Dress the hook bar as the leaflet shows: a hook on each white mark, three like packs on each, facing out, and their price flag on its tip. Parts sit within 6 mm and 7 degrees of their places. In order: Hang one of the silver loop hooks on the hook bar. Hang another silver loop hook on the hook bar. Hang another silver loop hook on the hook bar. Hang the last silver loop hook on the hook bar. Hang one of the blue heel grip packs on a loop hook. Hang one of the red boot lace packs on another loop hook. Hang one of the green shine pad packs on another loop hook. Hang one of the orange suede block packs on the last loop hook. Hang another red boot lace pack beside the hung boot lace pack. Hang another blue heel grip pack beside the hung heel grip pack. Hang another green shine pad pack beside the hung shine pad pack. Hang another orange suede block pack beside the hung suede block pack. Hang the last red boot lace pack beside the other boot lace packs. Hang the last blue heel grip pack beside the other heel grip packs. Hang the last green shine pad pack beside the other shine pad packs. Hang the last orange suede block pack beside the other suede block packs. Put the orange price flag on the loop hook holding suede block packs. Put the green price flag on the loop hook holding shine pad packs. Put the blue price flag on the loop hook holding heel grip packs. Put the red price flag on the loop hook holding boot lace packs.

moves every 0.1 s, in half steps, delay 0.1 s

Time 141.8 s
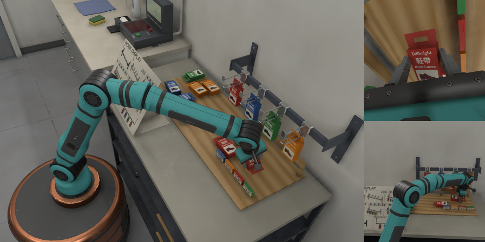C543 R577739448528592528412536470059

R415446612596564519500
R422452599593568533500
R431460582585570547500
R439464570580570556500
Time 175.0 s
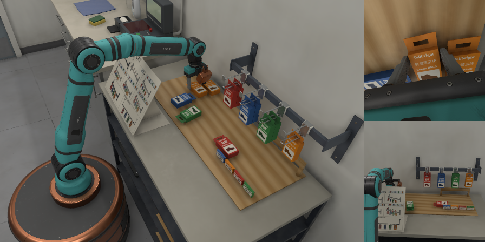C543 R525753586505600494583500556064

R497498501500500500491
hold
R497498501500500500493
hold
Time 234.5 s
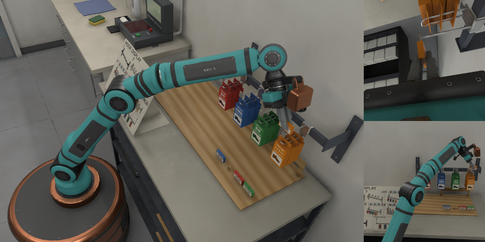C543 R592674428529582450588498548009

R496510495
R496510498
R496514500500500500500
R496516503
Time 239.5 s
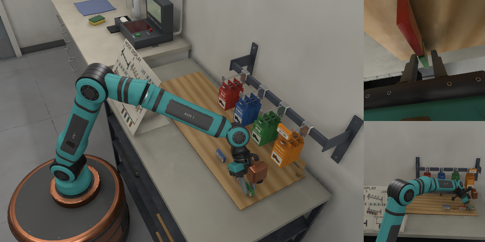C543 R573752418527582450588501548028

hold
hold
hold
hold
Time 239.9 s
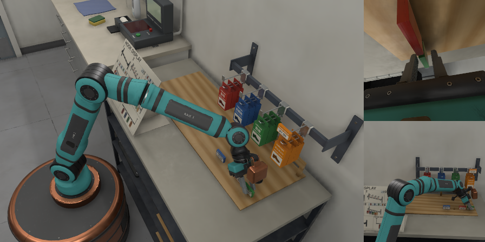C543 R573751418527582450588500548028

hold
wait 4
R498492499
R498482499
R497468501
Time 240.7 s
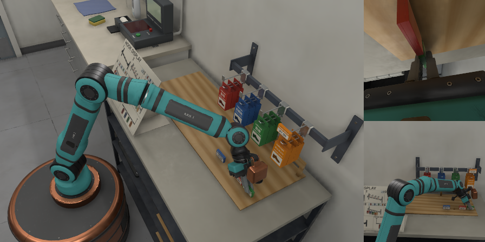C543 R573751418527582450588500548009

R497454501
R497440501
R497426501
R494408503506504494500
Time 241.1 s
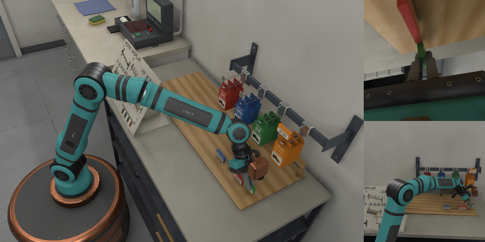C543 R573745418528582450588500548009

R491390509514510487500
R489372517520516484500
R489360526524520483500
R493356537528518484500
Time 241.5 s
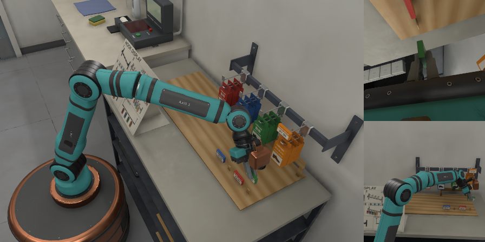C543 R572727419530583454590492543009

R500354544529514484500
R503356551520504489500
R504358559503494497500
R495364566478486515500
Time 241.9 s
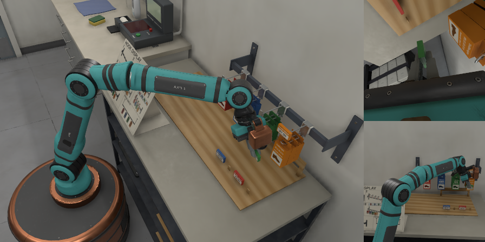C543 R572703426534587464592478533009

R488368572455484530500
R491380581450486532500
R501394586457488522500
R519428585480490508500
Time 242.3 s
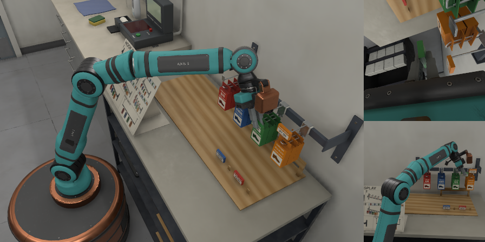C543 R572680439527583451590497543009

R532464574502492496500
R533500549513496493500
R524516527512498495500
R510514510508500498500
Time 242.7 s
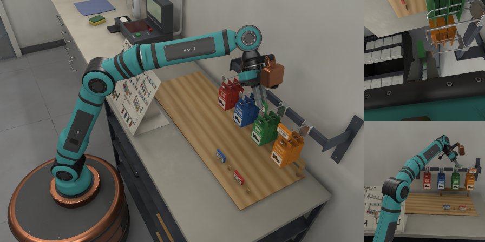C543 R576671452528581448588501548009

hold
hold
hold
R495500502501498498500
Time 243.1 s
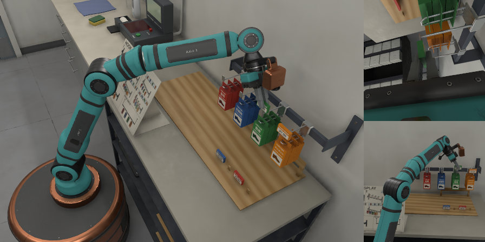C543 R578674453528582451588498548009

R493504501
R493508501
R496510500
R497514501
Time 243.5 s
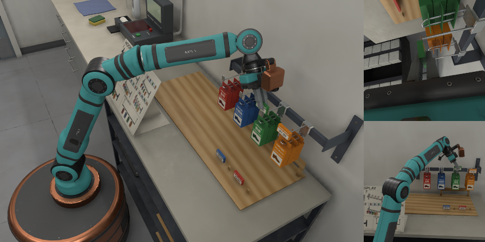C543 R577675453529582451587498548009

R497516501
R496518500
R496518500
R497512501
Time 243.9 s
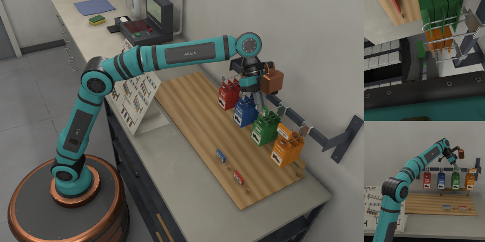C543 R578678453529582451587498548009

R497508501
hold
hold
hold
R497498501500500500519
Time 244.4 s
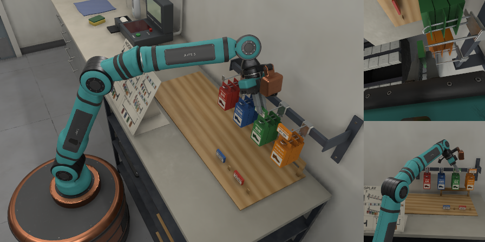C543 R578680453529582451587497548009

hold
hold
hold
R495490502
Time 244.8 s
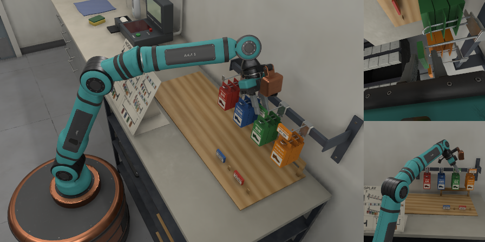C543 R578680453529582451587498548028

R492478507
R488460514
R483440523
R466440536511502492500
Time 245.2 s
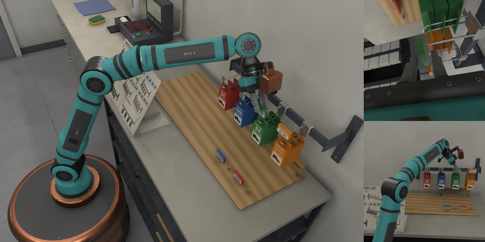C543 R577678454529582451587498548028

R441458552531508476500
R417498555544514465500
R406546545545518463500
R412592525532514471500
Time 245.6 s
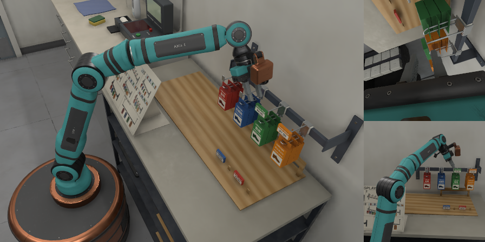C543 R569671462537585461588482544028

R428624505513506480500
R443638492498496488500
R455646488487488499500
R464648492483486510500
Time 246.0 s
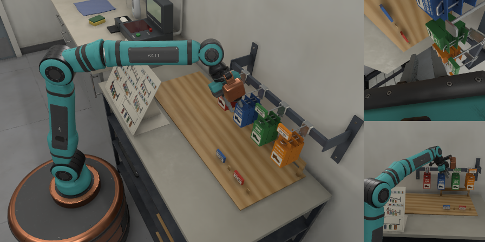C543 R556690464547583469586464536028

R470652498480486520500
R473650500480490523500
R474648502477494527500
R475636505477498526500
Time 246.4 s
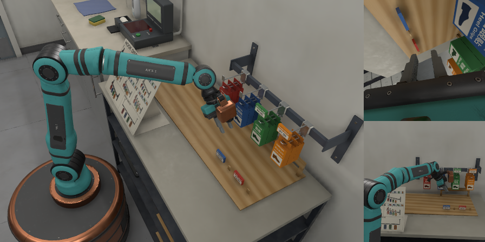C543 R551717463543583464585476546028

R481620505477500524500
R485592506480502519500
R491560504486502513500
R494534503492502507500
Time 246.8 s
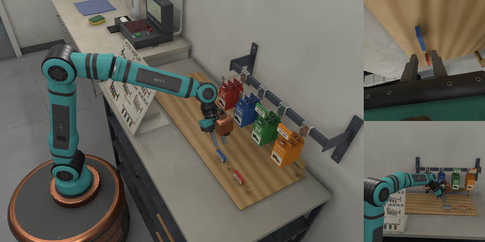C543 R548739464531583453587495549028

hold
hold
hold
R504514489
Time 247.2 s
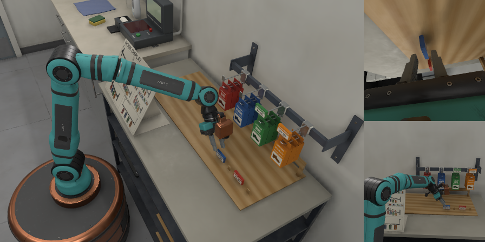C543 R547744465528582450587500548028

R511530481
R514540475
R513534477
R507520483500502500500
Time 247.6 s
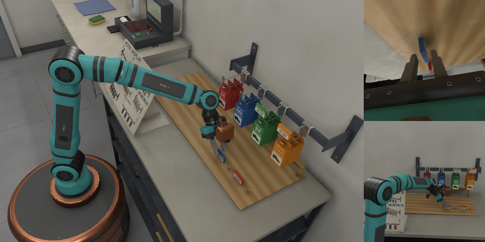C543 R549748462528582450588500548028

R501508489
R499502497
hold
R497498501500498500472
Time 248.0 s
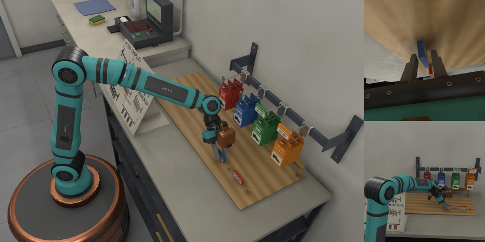C543 R550751460527582449588500548028

hold
hold
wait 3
R498490499
R498482499
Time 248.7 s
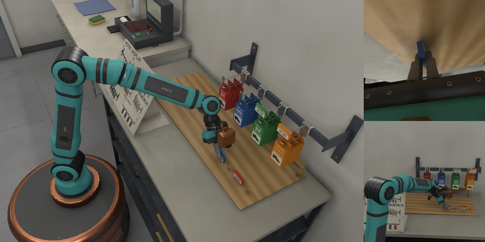C543 R550752460528582450588500548009

R497468501
R497456501
R497440501
R497424501499502497500
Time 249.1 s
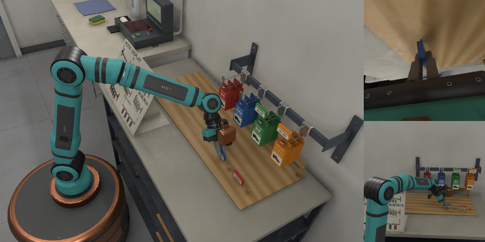C543 R550748460528582450588500548009

R495400504499506486500
R492380511498510474500
R487358516495514468500
R485342520493516470500
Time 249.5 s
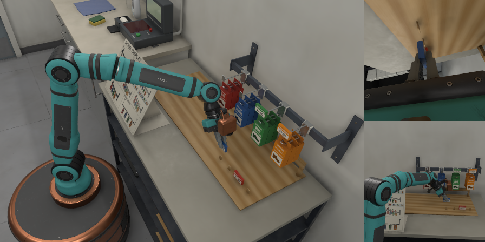C543 R550732461532580449589494546009

R490336520493510479500
R496332518494502489500
R507334518496496498500
R515338524500494504500
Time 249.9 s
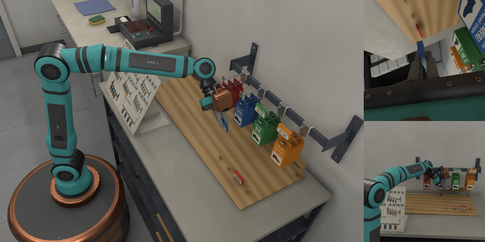C543 R548705464539573443590483541009

R532348541504496511500
R545364554505496513500
R559404566507492519500
R563446563505488522500
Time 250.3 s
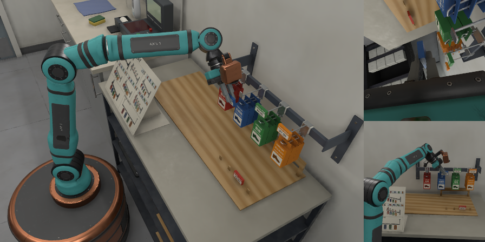C543 R553678470537575446589487543009

R551488547505488522500
R533510528504492518500
R513514509
hold
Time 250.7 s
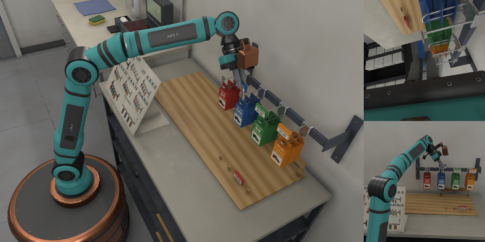C543 R563672479530581450588497548009

hold
hold
R497504501499500502500
R497508501497500501500
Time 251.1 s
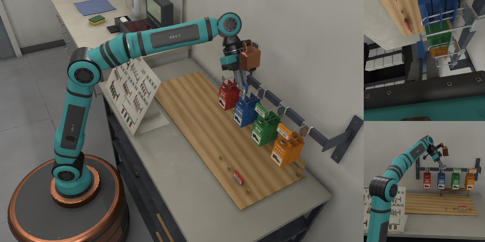C543 R563673479529582451588498548009

R497512501
R496512500
R496514500
R497518501
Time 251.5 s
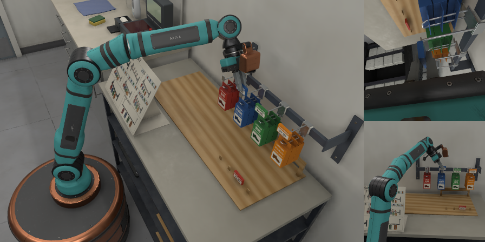C543 R563676479529581450588499548009

R497520501
R497518501
R497512501
R498508499
